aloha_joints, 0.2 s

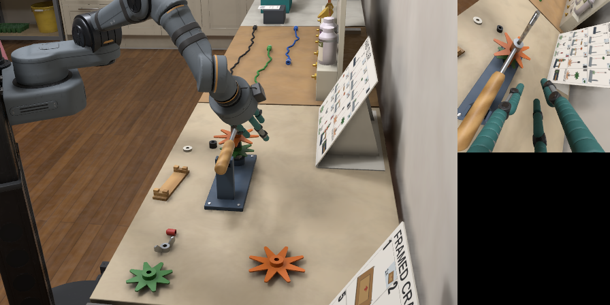R joints 4 63 57 76 20 83 -68, 544 -303 176, 52 44 -73, 53 50 68, 46. Torso joints 822. Base. Camera 43 -1511 792, 29 84 -46, 94 -35 -4
[0.078, 1.102, 1.002, 1.320, 0.351, 1.444, -1.193, 0.36, 0.822, 0.000, 0.000, 0.000]

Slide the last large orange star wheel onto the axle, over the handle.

[0.117, 1.135, 1.043, 1.283, 0.443, 1.389, -1.141, 0.36, 0.822, 0.000, 0.000, 0.000]
